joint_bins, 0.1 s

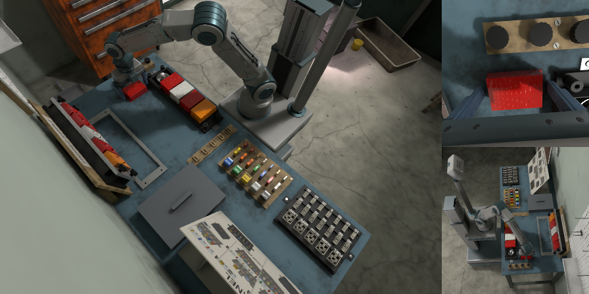R joints 23 30 -29 93 16 61 -149, 438 -369 25, -1 0 -100, -100 -3 1, 108. Torso joints 368. Base. Camera 713 377 873, -36 -30 -88, -71 70 5

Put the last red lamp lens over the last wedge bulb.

128 128 128 128 128 128 128 251 128 128 128 128
